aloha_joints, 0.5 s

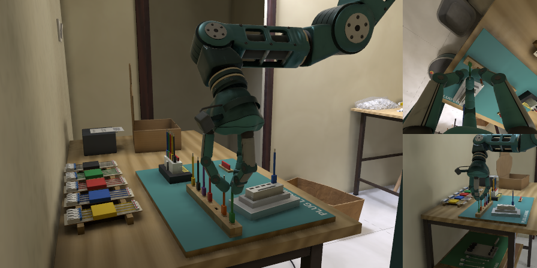R joints 6 32 59 40 -99 81, 544 18 105, 0 0 -100, 11 -99 0, 7, tips 0 -12 153, 10 6 153, -10 6 153. Torso joints 800. Base. Camera 779 470 302, -36 -91 -21, -93 37 -1
[0.113, 0.565, 1.028, 0.691, -1.733, 1.411, 0.05, 0.000, -0.012, 0.153, 0.010, 0.006, 0.153, -0.010, 0.006, 0.153, 0.800, 0.000, 0.000, 0.000]

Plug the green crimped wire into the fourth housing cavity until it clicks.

[0.113, 0.566, 1.017, 0.690, -1.725, 1.404, 0.00, 0.000, -0.005, 0.150, 0.001, 0.001, 0.149, 0.000, 0.000, 0.149, 0.800, 0.000, 0.000, 0.000]
